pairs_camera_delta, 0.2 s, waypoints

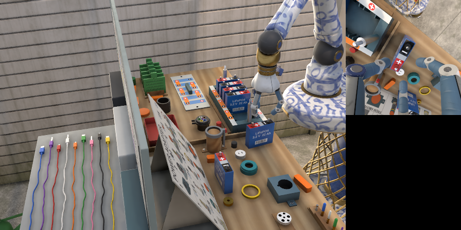R 314 -16 1260, 5 84 55, 28 51 -81, 55, tips 0 -36 147, 31 18 147, -31 18 147. Base. Camera 838, -5 -84 -54

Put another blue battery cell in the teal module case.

position x=+1 y=+7 z=+3 rotation rx=-0.4 ry=-0.1 rz=-0.1 grip=+1 thumb thumb_x=+0 thumb_y=+0 thumb_z=+0 index index_x=+0 index_y=+0 index_z=+0 middle middle_x=+0 middle_y=+0 middle_z=+0
